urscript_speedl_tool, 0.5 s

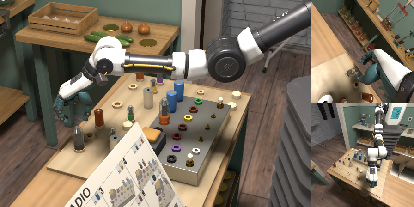R -230 754 1119, -1 100 0, -100 -1 -9, 41, tips 15 19 124, 24 75 126, 6 75 125, -10 40 66, -21 39 59. Base. Camera 882, 0 53 85, 100 0 0

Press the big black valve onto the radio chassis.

speedl(in_tool([0.000, 0.000, 0.022, 0.00, 0.00, 0.00]), a=5)
rq_move(146)
set_thumb([0.000, 0.000, 0.000])
set_index([0.000, 0.000, 0.000])
set_middle([0.000, 0.000, 0.000])
set_ring([0.000, 0.000, 0.000])
set_little([0.000, 0.000, 0.000])
set_base([0.000, 0.000, 0.000])
